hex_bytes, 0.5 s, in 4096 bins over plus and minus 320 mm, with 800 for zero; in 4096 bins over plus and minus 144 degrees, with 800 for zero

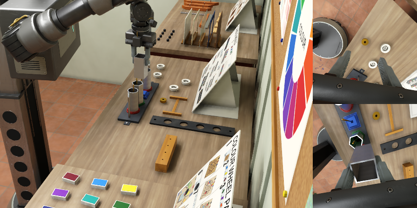R -51 635 1368, 0 100 -1, 94 0 -34, 43. L -60 679 1772, 0 100 0, 99 0 14, 60. Base. Camera 860, 1 52 85, 100 -2 0

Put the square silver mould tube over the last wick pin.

9FC74A80B7FD7FE7BDB41800800800800800800736800800800
